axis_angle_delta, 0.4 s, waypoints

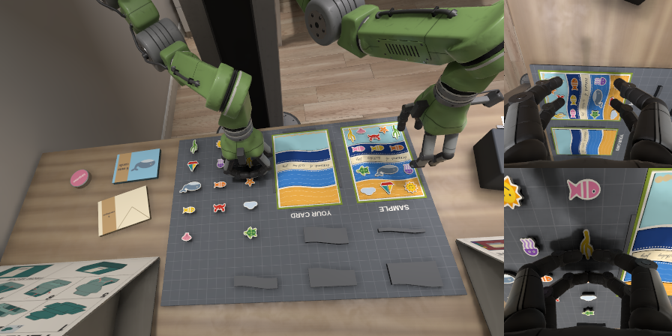R 418 32 817, 12 0 -99, 0 100 0, 12, tips 18 -15 131, 18 13 131, -18 6 129, -18 -6 129. L 422 402 880, 0 0 -100, 100 0 0, 76, tips 18 46 147, 18 -46 147, -18 -46 147, -18 46 147. Base. Camera 730 114 1415, -47 -11 -88, 3 99 -15

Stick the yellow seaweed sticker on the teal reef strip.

right position: -1.7 2.8 1.2; rotation: 0.77 -0.60 0.22 0.2; gripper: 0.0; thumb: 0.0 0.7 -0.3; index: 0.0 -1.0 -0.6; middle: 0.0 -0.6 -0.4; ring: 0.0 0.6 -0.4
left position: 0.0 0.0 0.0; rotation: 0.11 -0.07 -0.99 0.9; gripper: 7.6; thumb: 0.0 0.0 0.0; index: 0.0 -0.1 0.0; middle: 0.0 -0.1 0.0; ring: 0.0 0.0 0.0
base: 0.0 0.0 0.0
